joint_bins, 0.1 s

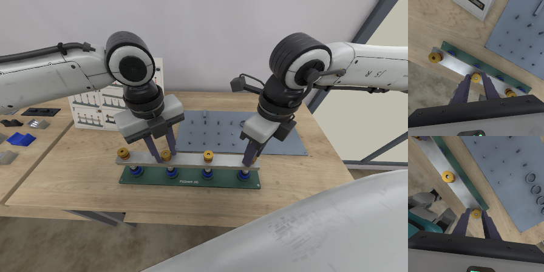R joints 96 64 -85 138 -81 95 -130, 302 -228 130, 0 0 -100, 41 -91 0, 35. L joints 96 14 -88 100 96 -92 100, 395 -1 130, 0 0 -100, 24 -97 0, 35. Torso joints 385. Base. Head -20 50. Camera 142 -26 481, 60 -22 -77, -34 -94 0

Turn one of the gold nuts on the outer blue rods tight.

128 128 128 128 128 128 128 26 128 128 128 128 128 128 128 25 128 128 128 128 128 128
